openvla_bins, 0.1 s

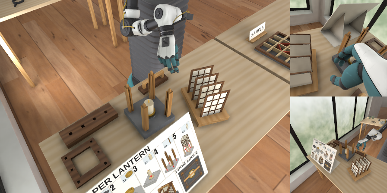R 136 -130 895, 38 68 63, -29 74 -61, 31, tips 15 24 125, 24 70 125, 7 70 125, -10 40 66, -22 39 59. Base. Camera 833, -3 -61 -79

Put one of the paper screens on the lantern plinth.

140 128 125 129 115 124 82 128 128 128 128 128 128 128 128 128 128 128 128 128 128 128 128 128 128
